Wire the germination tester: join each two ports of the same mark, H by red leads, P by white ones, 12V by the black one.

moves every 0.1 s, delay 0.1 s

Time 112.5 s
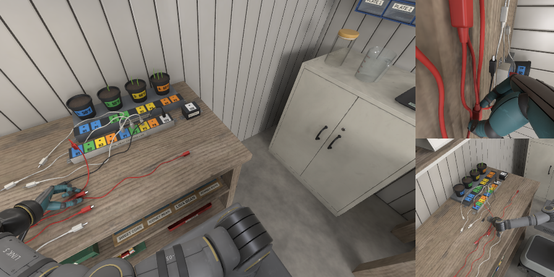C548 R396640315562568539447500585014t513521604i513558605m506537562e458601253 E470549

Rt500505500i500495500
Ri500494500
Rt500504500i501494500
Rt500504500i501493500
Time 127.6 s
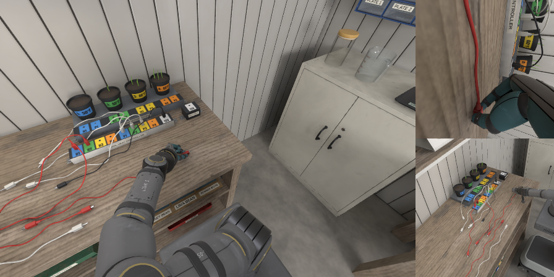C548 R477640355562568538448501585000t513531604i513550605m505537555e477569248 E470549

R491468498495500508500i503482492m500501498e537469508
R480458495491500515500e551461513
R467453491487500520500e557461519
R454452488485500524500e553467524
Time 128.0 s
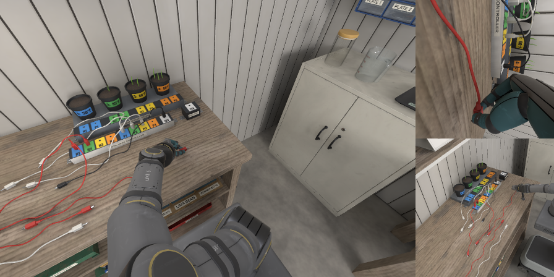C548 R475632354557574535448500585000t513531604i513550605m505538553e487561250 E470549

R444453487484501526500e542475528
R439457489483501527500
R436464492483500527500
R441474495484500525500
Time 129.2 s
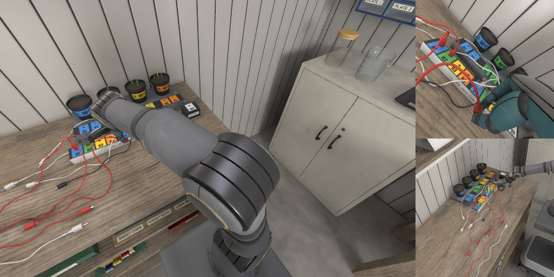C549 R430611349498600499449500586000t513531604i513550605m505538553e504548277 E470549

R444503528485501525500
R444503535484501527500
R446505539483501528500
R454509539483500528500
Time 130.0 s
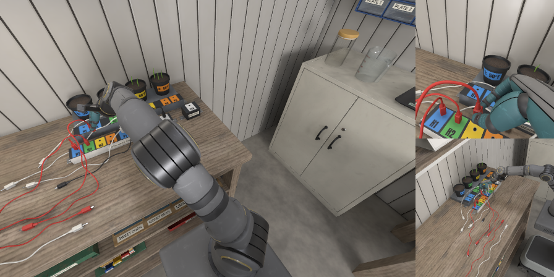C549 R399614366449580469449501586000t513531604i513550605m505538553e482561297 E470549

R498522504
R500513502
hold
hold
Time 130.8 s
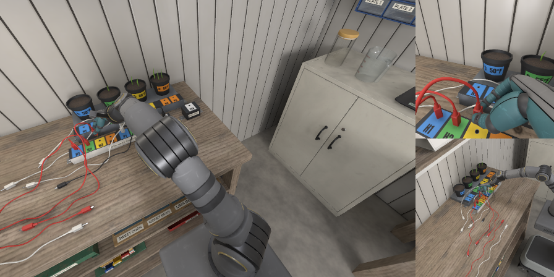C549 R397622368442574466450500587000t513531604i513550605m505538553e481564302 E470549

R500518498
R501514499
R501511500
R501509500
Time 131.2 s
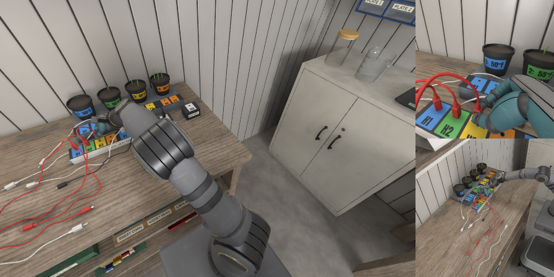C549 R397627368443575467450500587000t513531604i513550605m505538553e480565301 E470549

hold
R501504500
hold
hold
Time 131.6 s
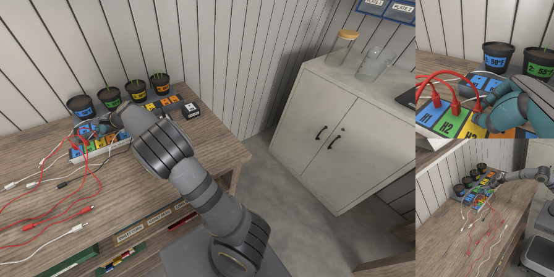C549 R397629368443575467450500587000t513531604i514550605m505538553e479565302 E470549

hold
R500504500t503527486i505473486
R501506500t504532481i506469481
R501509499t504533481i507468481
R501510499
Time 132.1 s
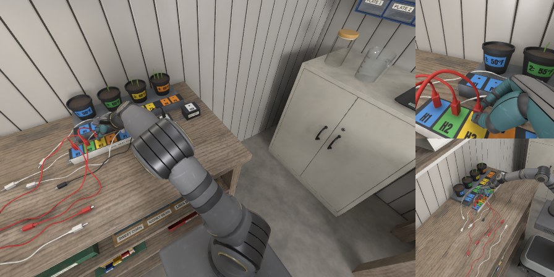C549 R397629368443575467450500587000t514532604i514550605m505538553e479565302 E470549

R500511499
R500512498
R500513498
R500513498
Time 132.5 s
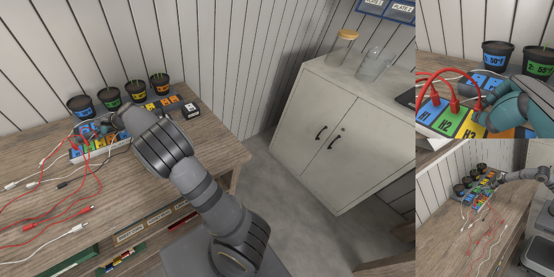C548 R397630368442575468450499587000t515532604i513550605m505538553e479566303 E470549

hold
hold
R498507498
R498500499
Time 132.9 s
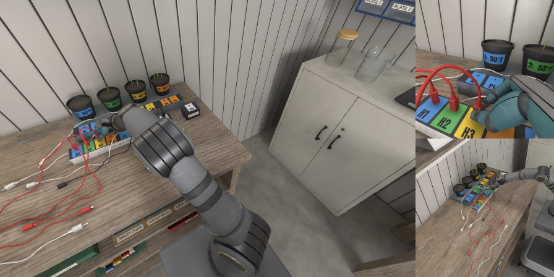C548 R397631368442575468450499587000t517533603i513550605m505538553e479566303 E470549

R499499499
hold
hold
hold
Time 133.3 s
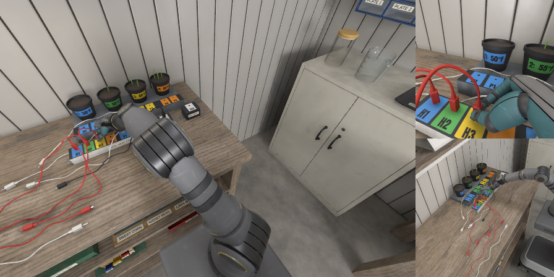C549 R397631368443575467450500587000t517533603i513550605m505538553e479566302 E470549

R500500500i507467480
R500500500500500500500t500523488i505475487m500500502
R500499500t497504498i501492497m500499506
Rt496490501i500505500
R501498500t496488501i500507500m500499507
R502497501t496488501i499508501
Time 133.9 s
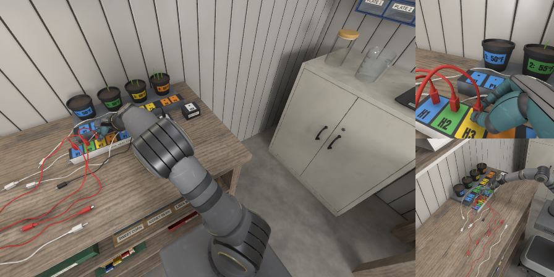C549 R397631368443575468450500587001t515530604i513551605m505537557e479566302 E470549

R505492503t499493500i500505500m500499503
R507488504t500498500i500501500m500500502
R507483503t500501500
R505479499
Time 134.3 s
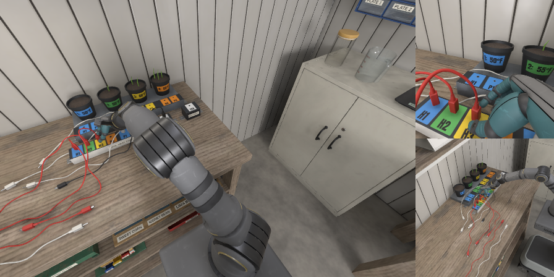C549 R398629368443575467450500587015t512520604i513558605m505536562e480565302 E470549

R503472488501500499500t500501500
R503466476502500497500
R503466461506500490500
R503471450509500484500
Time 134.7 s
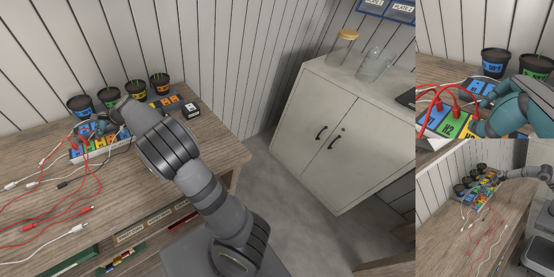C549 R399622366444576468450499587014t513521604i513558605m505537562e483561298 E470549

R502480443513500478500
R502488441515500475500e505490446
R502493440516500473500
R502495439516500472500
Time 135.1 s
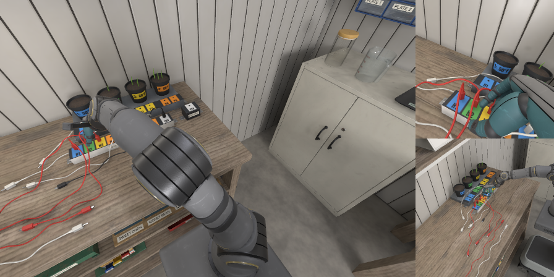C549 R400615349461589477450500587014t513521604i513558605m505537562e487555284 E470549

R502496439517500472500
R502497439517500472500
R502501439518501472500
R502506439518501472500
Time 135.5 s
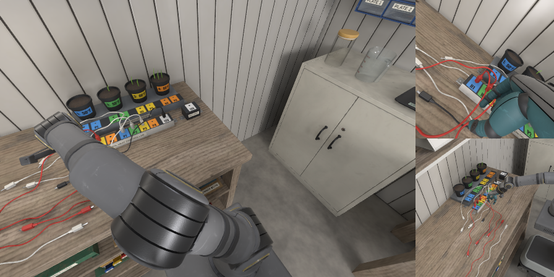C548 R401614331489599493449501586014t513521604i513558605m505537562e485556268 E470549

R502517440518501472500e481531452
R502526442517500472500e478536456
R501534450516500473500
R501537460514500475500
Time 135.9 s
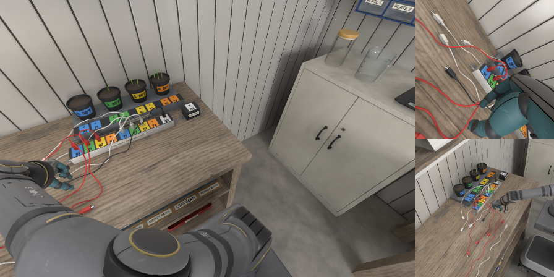C548 R402618312519598511450500587014t513521604i513558605m505537562e480564253 E470549

R501532474511500480500
R501524485507500486500
R501514494
hold
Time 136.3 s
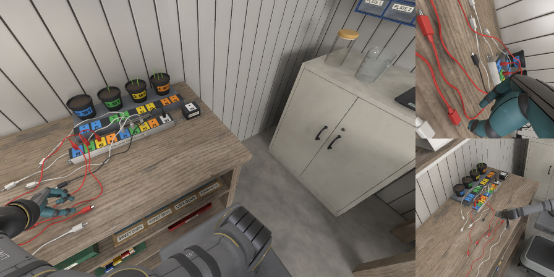C548 R403628302541588524450500587014t513521604i513558605m505537562e474575246 E470549

hold
hold
hold
R501507502505500493500
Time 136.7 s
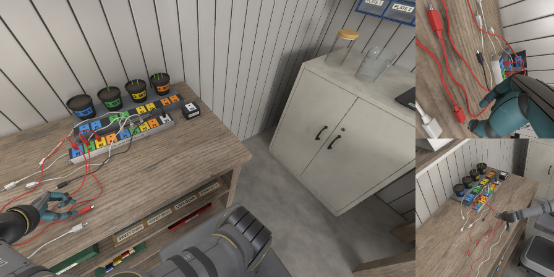C548 R403630301544586525450500587014t513521604i513558605m505537562e473576246 E470549

R502514503509500486500
R503520504512500481500
R503522505513499480500
R503522504509499485500
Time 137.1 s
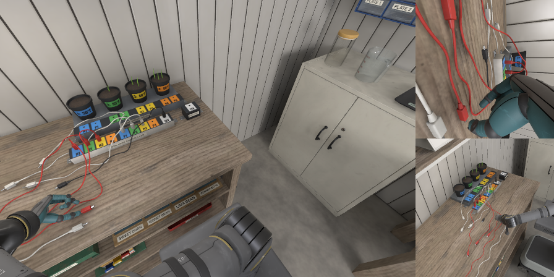C548 R404634302555577532450500587014t513521604i513558605m505537562e469582245 E470549

R502519503506500491500
R502515502502500496500
R501510501
R501506501
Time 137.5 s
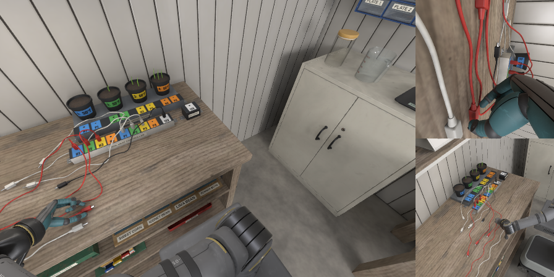C548 R405639303563568537449499586014t513521604i513558605m505537562e465589245 E470549

hold
hold
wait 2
Rt500505500i500496500
hold
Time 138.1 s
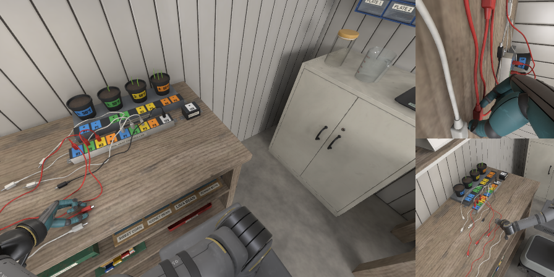C548 R405641303563568537449500586014t512521604i513558605m505537562e465589245 E470549

Ri500495500
Rt500504500i500495500
Rt500504500i500495500
Rt500504500i500495500
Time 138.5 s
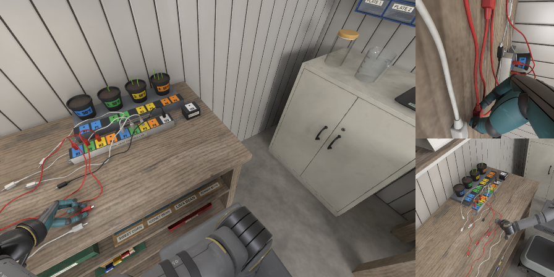C548 R405641303563568537449500586006t513526604i513553605m505537562e465589245 E470549

Rt500504500i500495500
Rt501503499i501496499
Rt501511496i502489495m500500498
Rt502518493i503482492m500500497
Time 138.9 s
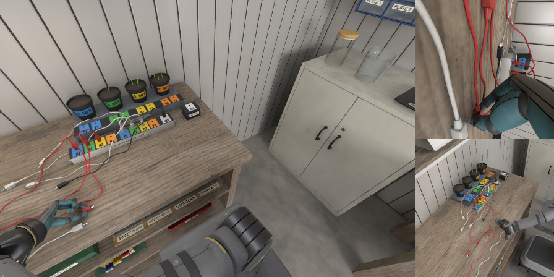C548 R405641303563568537449500586002t513528605i513550606m505537562e465589245 E470549

R501496501t502520492i503481491
R501490501m500500497
R503479504498500503500t501513495i502487495m500500497
R506467508495500509500t502507498i498492497
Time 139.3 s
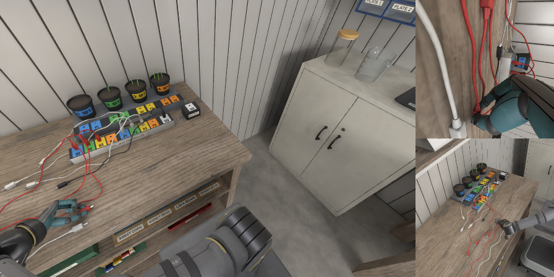C548 R405640303563568537449500586000t512530604i517548605m505537559e465589245 E470549

R513456518491500516500t504507498m500500497
R520451531487500521500t505508498i500492497e536445507
R525450543485500525500m500500497e540442515
R526452552484500526500t503510497i501491497
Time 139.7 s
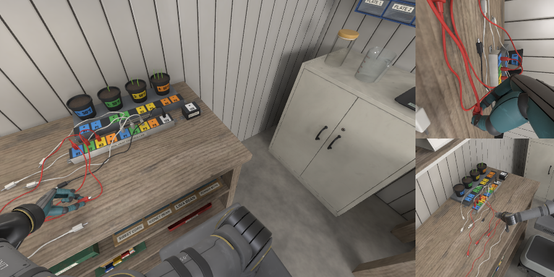C548 R408628307553579532449499586001t512529604i514549605m506537556e472577246 E470549

R522458557484500527500t502509497i501492497m500500498
R518466560483500527500t501510497i501491497m500501498
R512476561483500527500t501509497i501492497
R507485562483501527500
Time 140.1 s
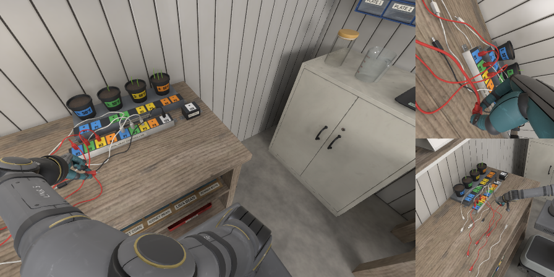C548 R414615323528595517449500586002t514529604i513549605m506537554e484561255 E470549

R502493562484501528500t500509497
R498497562484501528500
R495498562484500528500t501511497i502490497
R492498561484500528500t501513496i502488496
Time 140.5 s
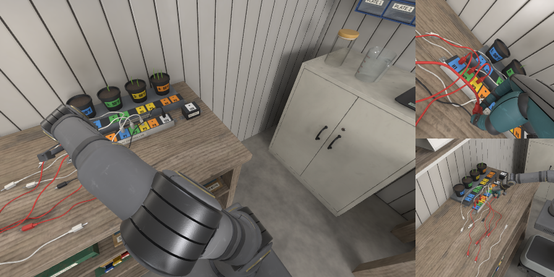C548 R414612341499600498450501587002t513529604i513549605m506538553e489554270 E470549

R489498561484500528500t501514495i502486495
R487499560484501529500t502516494i503484493
R486504556484501529500t502518493i503482492
R487510548485501528500t502519492i503481491
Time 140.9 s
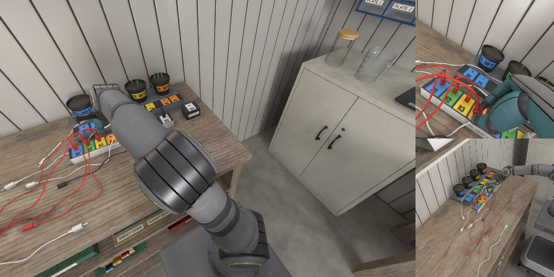C549 R410611359470594482450501587001t513530604i513549605m506538553e488555286 E470549

R490518537487500525500
R493527525490500519500t506517493i496482491e492517532
R496529515493500513500
R498525507t511514495i499485493
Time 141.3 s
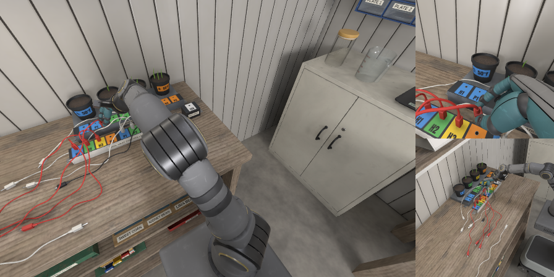C549 R406615371446579469450500587000t508532603i517548605m506538553e485560299 E470549

R499517503t510510497i500491497
R500509501t507509497i500494498
Rt503509497i500493498
Rt500509497
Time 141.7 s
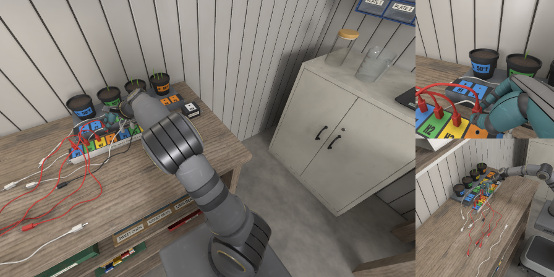C549 R405622373442574467450500587002t516529604i513549605m506538553e484563303 E470549

Rt499508498
hold
hold
hold
